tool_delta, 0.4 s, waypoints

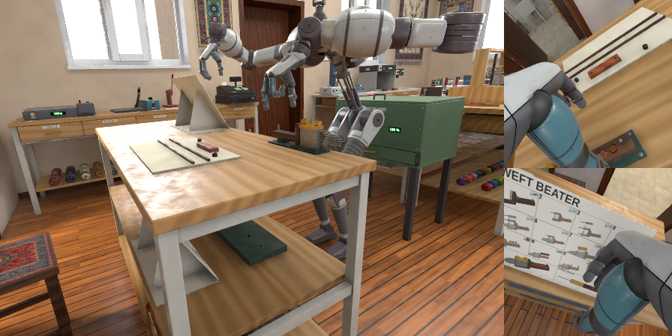R -208 -61 1673, 30 95 -4, -87 26 -41, 50, tips 21 23 153, 30 93 155, 6 93 155. L 93 70 1004, 0 100 1, 86 0 52, 63, tips 22 1 153, 21 -113 155, 9 -54 93. Camera 1034, -1 29 96, 100 4 0

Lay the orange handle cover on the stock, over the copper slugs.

R501502500500500500501t500499500 L524421500499499499475t500482500i500517500m500500500
